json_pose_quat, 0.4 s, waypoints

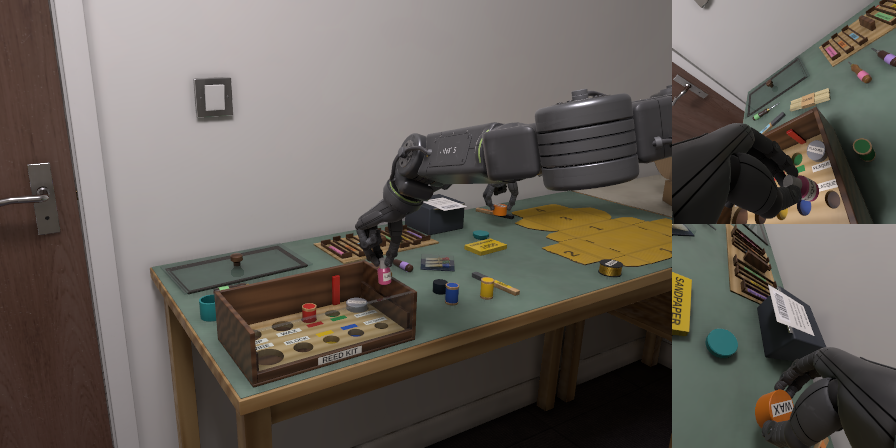R 647 -246 62, 7 -12 -99, 87 50 0, 30, tips 12 19 104, 20 61 105, 5 62 105, -9 36 47, -18 35 43. L 475 427 140, -8 0 -100, -99 -11 8, 6, tips 13 -29 104, 20 -48 105, 6 -47 105, -8 -35 47, -18 -35 42. Base. Camera -135 1124 500, 69 -66 -31, -69 -72 0
{"right": {"position": [0.647, -0.246, 0.062], "rotation": [0.061, 0.498, 0.864, -0.036], "gripper": 0.030, "thumb": [0.012, 0.019, 0.104], "index": [0.020, 0.061, 0.105], "middle": [0.005, 0.062, 0.105], "ring": [-0.009, 0.036, 0.047], "little": [-0.018, 0.035, 0.043]}, "left": {"position": [0.475, 0.427, 0.140], "rotation": [0.027, 0.744, -0.667, -0.028], "gripper": 0.006, "thumb": [0.013, -0.029, 0.104], "index": [0.020, -0.048, 0.105], "middle": [0.006, -0.047, 0.105], "ring": [-0.008, -0.035, 0.047], "little": [-0.018, -0.035, 0.042]}, "base": [0.000, 0.000, 0.000]}

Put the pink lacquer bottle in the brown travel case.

{"right": {"rotation": [0.058, 0.498, 0.865, -0.034], "gripper": 0.014, "thumb": [0.013, 0.029, 0.102], "index": [0.019, 0.057, 0.104], "middle": [0.005, 0.055, 0.103], "ring": [-0.009, 0.035, 0.047]}, "left": {"position": [0.479, 0.431, 0.090], "rotation": [0.017, 0.733, -0.680, -0.027], "gripper": 0.000, "thumb": [0.014, -0.041, 0.099], "index": [0.018, -0.040, 0.102], "middle": [0.004, -0.040, 0.101]}}
